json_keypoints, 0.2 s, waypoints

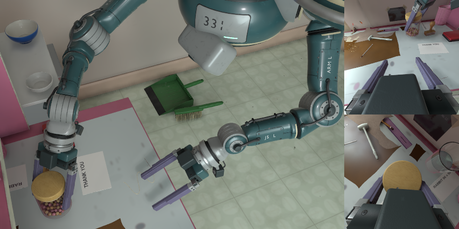R 523 -269 69, 49 -3 -87, -6 -100 0, 75. L 419 -54 74, 57 -65 -50, -75 -66 0, 80. Camera 863 155 869, -64 -23 -73, -36 93 2
{"right": {"points": [464.5, -265.3, 173.8, 526.2, -222.1, 69.1, 520.1, -316.4, 69.2]}, "left": {"points": [350.3, 24.0, 134.5, 381.5, -87.0, 74.5, 456.5, -20.8, 74.4]}}

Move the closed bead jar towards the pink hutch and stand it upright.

{"right": {"points": [469.2, -272.3, 159.2, 530.9, -234.4, 54.6, 525.5, -318.8, 55.1]}, "left": {"points": [350.4, 24.1, 134.5, 381.6, -86.9, 74.5, 456.6, -20.8, 74.4]}}
